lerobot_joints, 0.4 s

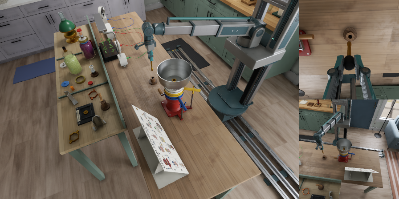R joints 7 102 177 177 0 -102 -7, 840 -101 257, 0 0 -100, 0 -100 0, 21. Torso joints 629. Camera 1167 917 1071, -16 -62 -77, -93 36 -9
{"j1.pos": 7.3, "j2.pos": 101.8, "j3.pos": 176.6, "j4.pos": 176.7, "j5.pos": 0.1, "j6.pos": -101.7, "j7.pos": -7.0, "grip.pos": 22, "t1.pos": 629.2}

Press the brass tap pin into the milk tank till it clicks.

{"j1.pos": 5.2, "j2.pos": 109.5, "j3.pos": 186.5, "j4.pos": 186.6, "j5.pos": 0.1, "j6.pos": -108.4, "j7.pos": -5.0, "grip.pos": 0, "t1.pos": 629.2}
